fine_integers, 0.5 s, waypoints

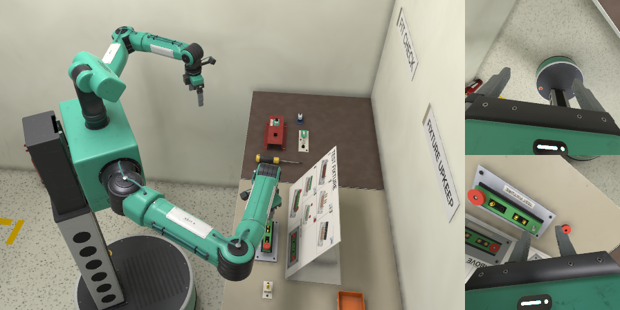R 536 -302 88, -1 0 -100, -23 97 0, 44. L 484 291 228, 0 0 -100, 0 -100 0, 110. Base. Camera 41 -1209 1437, 26 65 -71, 92 -39 -2
53632,-30206,8794,3676,-31118,-6,4418,48444,29087,22839,31413,9,-32,11000,0,0,0

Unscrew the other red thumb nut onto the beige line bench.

51217,-35875,9410,-11269,-29210,64,4418,48427,29094,22826,31415,9,-24,11000,-4,2,1
